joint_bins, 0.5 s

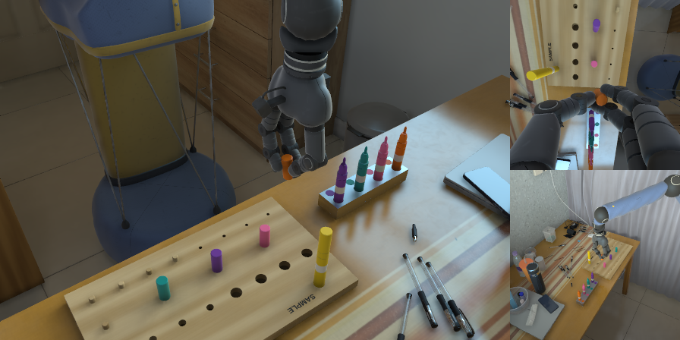R joints 117 15 -122 80 -73 32 -31, 876 -72 182, -5 -1 -100, -100 -4 5, 0, tips 0 -10 174, 15 18 179, -15 4 174. Torso joints 553. Base. Camera 1369 -461 686, -65 42 -64, 54 84 0

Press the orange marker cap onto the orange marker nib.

132 92 127 110 135 145 148 0 128 129 128 128 127 127 128 128 128 128 128 128 128
